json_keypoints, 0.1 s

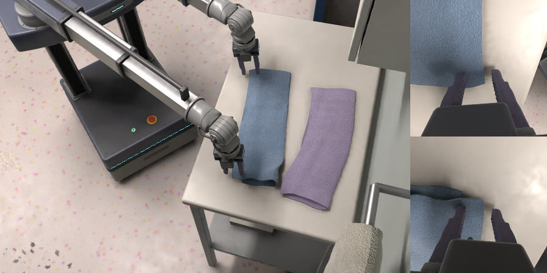R 878 99 828, 4 6 -100, -65 -76 -7, 36. L 594 348 829, 7 10 -99, -58 -81 -12, 36. Camera 1419 -190 2105, -47 19 -86, 51 86 -9
{"right": {"points": [873.0, 92.4, 947.8, 896.4, 120.4, 830.1, 860.1, 77.9, 826.1]}, "left": {"points": [585.8, 336.6, 948.4, 578.2, 325.4, 825.9, 610.6, 370.8, 832.6]}}

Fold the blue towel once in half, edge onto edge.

{"right": {"points": [873.0, 92.0, 941.4, 896.4, 120.0, 823.7, 860.1, 77.5, 819.7]}, "left": {"points": [586.5, 337.0, 942.1, 578.8, 325.6, 819.5, 611.4, 371.3, 826.3]}}
